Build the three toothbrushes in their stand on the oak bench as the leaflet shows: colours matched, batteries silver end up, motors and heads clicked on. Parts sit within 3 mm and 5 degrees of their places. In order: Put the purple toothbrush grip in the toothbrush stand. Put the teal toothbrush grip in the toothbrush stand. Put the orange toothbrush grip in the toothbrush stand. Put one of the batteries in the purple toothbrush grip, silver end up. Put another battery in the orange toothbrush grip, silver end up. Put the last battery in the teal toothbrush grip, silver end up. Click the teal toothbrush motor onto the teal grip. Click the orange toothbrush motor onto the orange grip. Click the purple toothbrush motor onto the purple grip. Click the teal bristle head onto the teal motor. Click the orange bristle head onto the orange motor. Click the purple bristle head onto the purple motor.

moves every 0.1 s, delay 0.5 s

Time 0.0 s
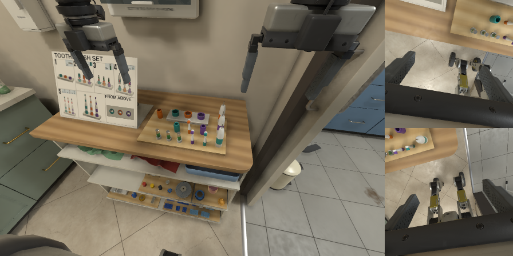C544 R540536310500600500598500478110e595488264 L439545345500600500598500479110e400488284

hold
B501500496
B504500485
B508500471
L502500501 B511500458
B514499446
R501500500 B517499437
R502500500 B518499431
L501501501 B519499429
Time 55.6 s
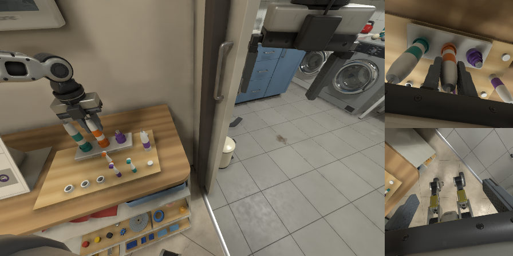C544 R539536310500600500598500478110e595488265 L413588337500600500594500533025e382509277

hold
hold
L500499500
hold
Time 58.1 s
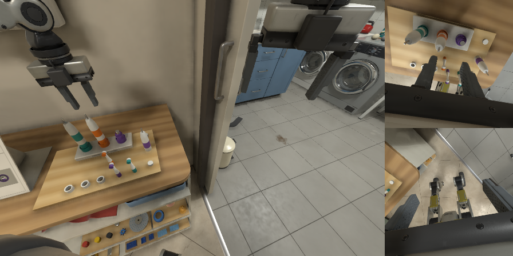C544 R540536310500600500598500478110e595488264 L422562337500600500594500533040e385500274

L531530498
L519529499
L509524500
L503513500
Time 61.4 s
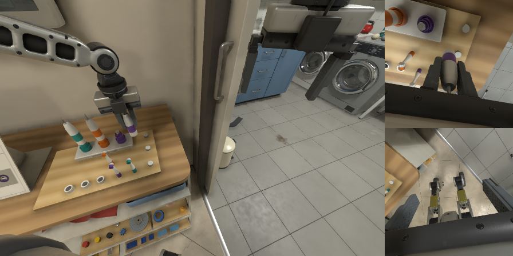C544 R540536310500600500598500478110e595488264 L444582338500600500594499533025e399496290

hold
hold
L501506500
L501511500
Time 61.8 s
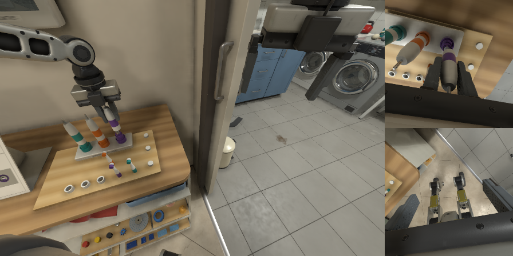C544 R540536310500600500598500478110e595488264 L429581342500600500594500533025e392500285

L500511500
L500509500
L500508500
L500507500
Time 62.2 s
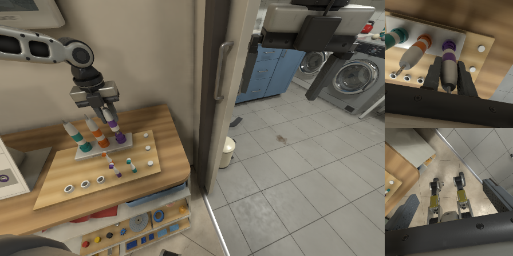C544 R540536310500600500598500478110e595488264 L428582342500600500594500533025e392500285

L500507500
L500507500
L500506500
hold
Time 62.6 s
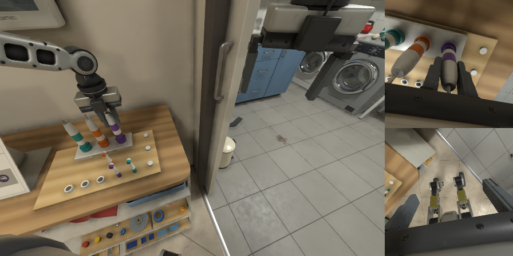C544 R540536310500600500598500478110e595488264 L428587342500600500594500533025e392502287

L500501500
L499495500
L500494500
hold
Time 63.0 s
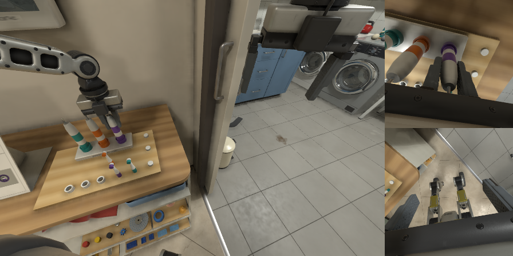C544 R540536310500600500598500478110e595488265 L428589342500600500594500533025e393502288

L500499500
hold
L500500500
L500503500
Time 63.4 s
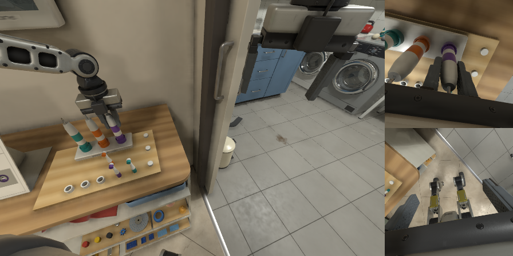C544 R540536310500600500598500478110e595488264 L428587342500600500594500533025e392502287

L500506500500500500515
hold
L500501500
hold
L500498500
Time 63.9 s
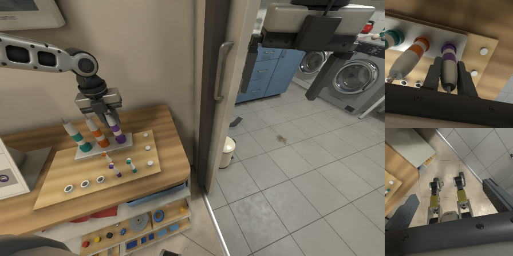C544 R540536310500600500598500478110e595488264 L428587342500600500594500533025e392502287

L500487500
L500473500
L500462500
L502458497
L509466487
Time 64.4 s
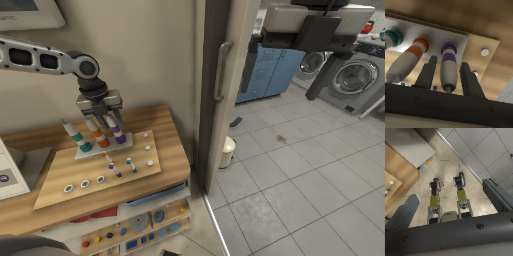C544 R540536310500600500598500478110e595488264 L428589342500600500594500533040e392502287

L517478475
L524493465
L528506459500500500489
L528516459
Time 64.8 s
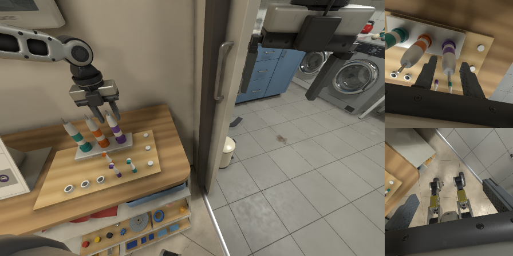C544 R540536310500600500598500478110e595488264 L428578342500600500594500533040e391499284

L526523461
L522531467
L517536474
L510534484
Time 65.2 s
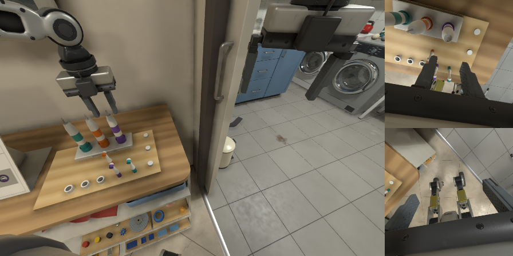C544 R540536310500600500598500478110e595488264 L435568332500600500594500533040e390495278

L505527493
L502515498
hold
hold
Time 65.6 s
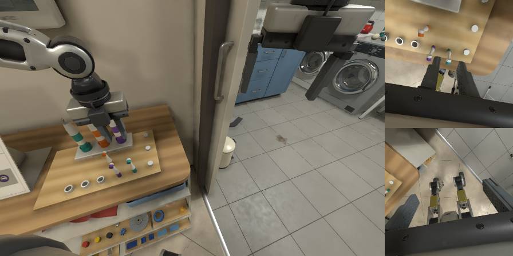C544 R540536310500600500598500478110e595488265 L446578315500600501594500533029e391494279

hold
L500500500
hold
L500506500
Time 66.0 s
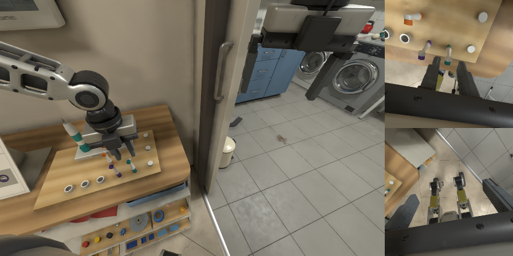C544 R540536310500600500598500478110e595488264 L449590310500600500594500533029e395495285

L500516500
L500529500
L499540500
L499539500
L500529500
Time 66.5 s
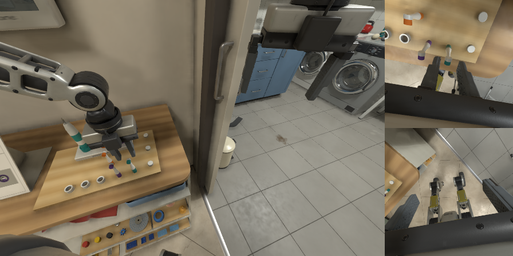C544 R540536310500600500598500478110e595488264 L449589310500600500594500533029e394495285

L501516500
L500506500
hold
hold
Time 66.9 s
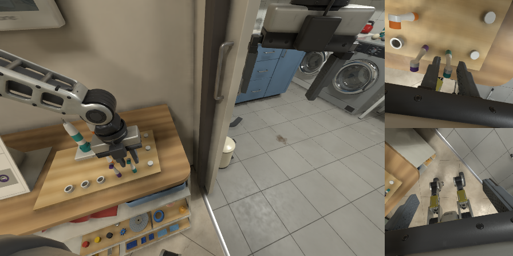C544 R540536310500600500598500478110e595488264 L449602310500600500594500533029e398499292

L500499500500500500471
hold
hold
hold
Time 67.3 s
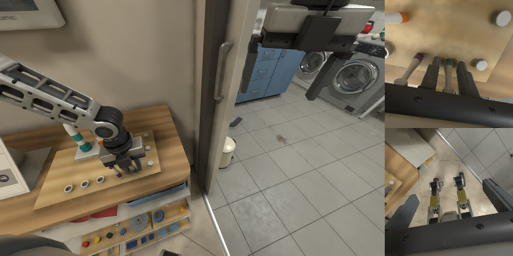C544 R540536310500600500598500478110e595488264 L449610310500600500595500533029e401503296

L500494500
L500481500
L497468501e485488479
L492457503e479488470
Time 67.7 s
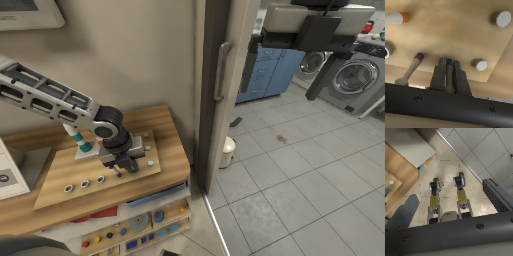C544 R540536310500600500598500478110e595488264 L449610310500600500594500533012e401503296

L486452506
L480453508
L473457511
L468462514
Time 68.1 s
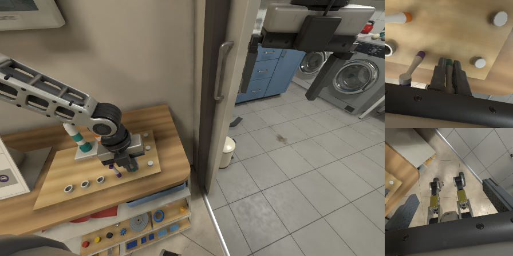C544 R540536310500600500598500478110e595488264 L449604310500600501594500533012e397500291

L463467515
L459471517
L456476519
L453482519
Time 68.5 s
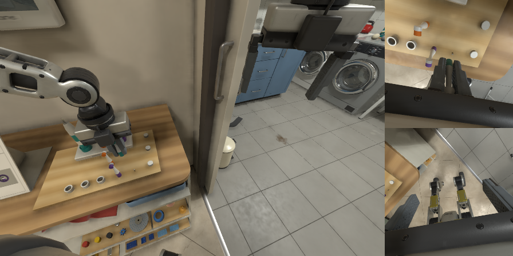C544 R540536310500600500598500478110e595488264 L442584314501600501594499533012e386498275

L452487520
L452491520
L458496517
L469502512
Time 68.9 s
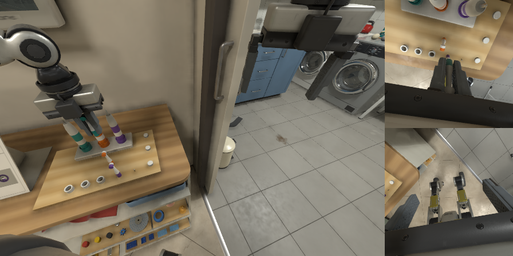C544 R540536310500600500598500478110e595488264 L428571320501600501595499533012e380503266

L482505507
L493503503
hold
hold
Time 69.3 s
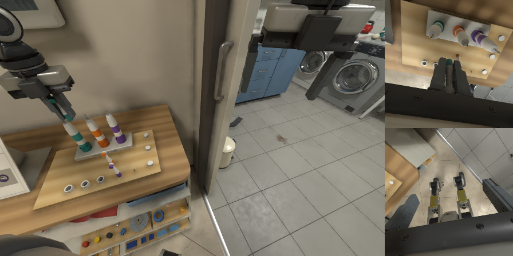C544 R540536310500600500598500478110e595488264 L405564329501600500595499533012e376509262

hold
L499503501
L499505501
L499507501
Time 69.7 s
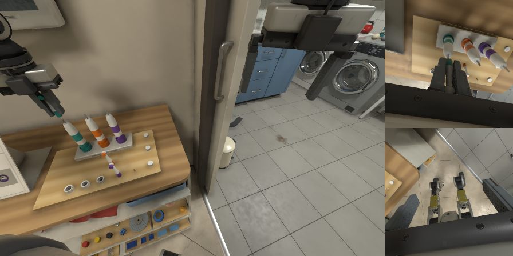C544 R540536310500600500598500478110e595488264 L399565331500600500595500533012e376510263

L500507500
L500509500
L500511500
L500512500
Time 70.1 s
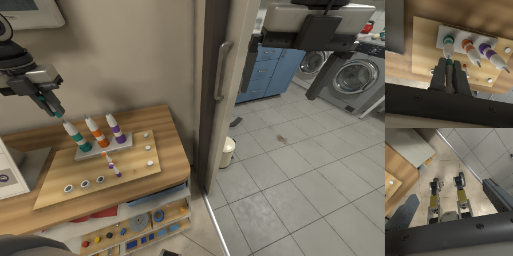C544 R540536310500600500598500478110e595488264 L399566332500600500594500533012e376510263

L500512500
L500510500
L500509499
L500501500
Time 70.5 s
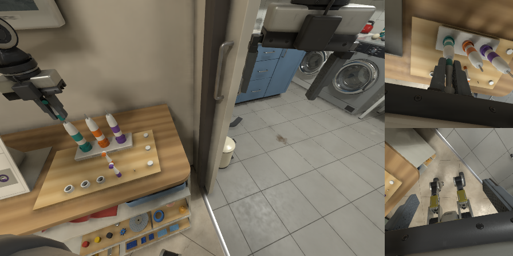C544 R540536310500600500598500478110e595488264 L399570332500600500594500533012e376512263

L499495500
L499494500
hold
hold
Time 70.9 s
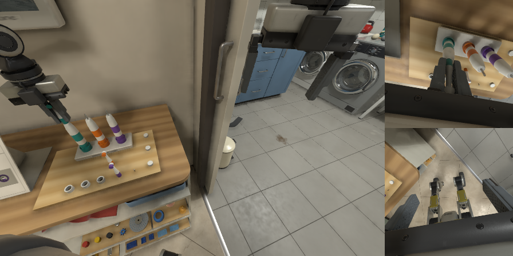C544 R540536310500600500598500478110e595488265 L399573332500600501594500533012e375513263

hold
L500502500
L500505500500500500515
hold
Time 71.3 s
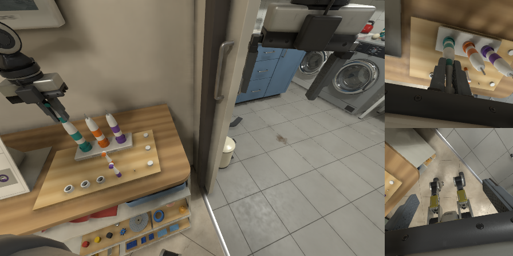C544 R540536310500600500598500478110e595488264 L399571332500600500594500533012e376513263

hold
hold
L500498500
L500488500
L500476500
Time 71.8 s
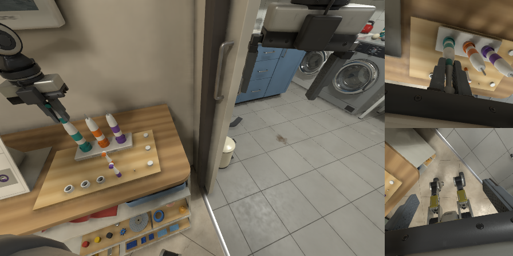C544 R540536310500600500598500478110e595488264 L399572332500600500594500533026e376513263

L500462500
L501454500
L505455498
L510463495
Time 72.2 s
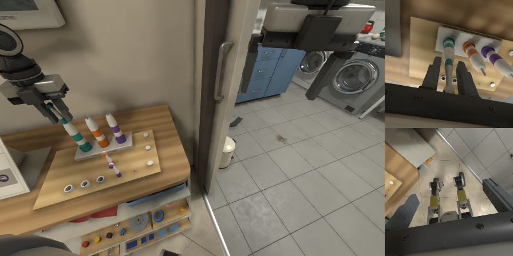C544 R540536310500600500598500478110e595488264 L399570332500600500594500533027e376512263

L519480490
L528498485
L533513483
L534524483
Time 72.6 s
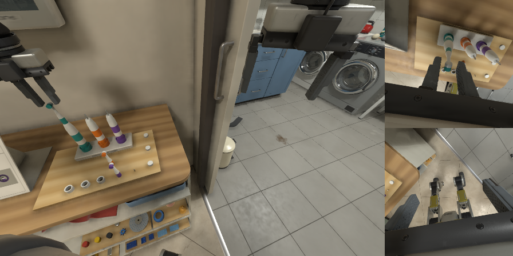C544 R540536310500600500598500478110e595488264 L399554332500600501594500533027e378506263

L531533484
L527540486500500499503
L522544489
L517546491
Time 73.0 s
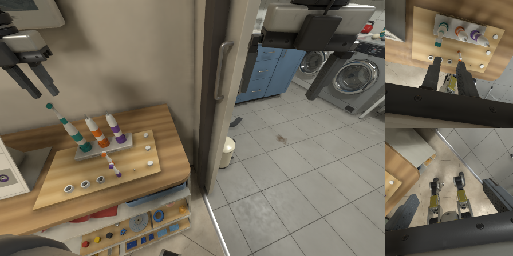C544 R540536310500600500598500478110e595488264 L411549326500600500594500533027e379501261

L512548494
L509547496
L505538498500500500500
L502526499
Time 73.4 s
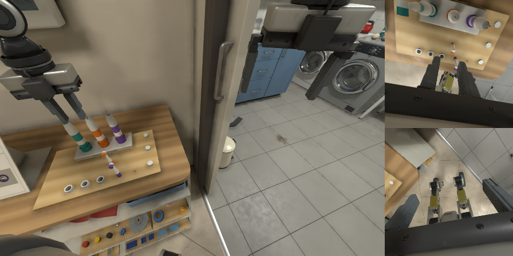C544 R540536310500600500598500478110e595488264 L423566319500600500594500533030e378505263

L501513500
L500504500
L500500500
hold
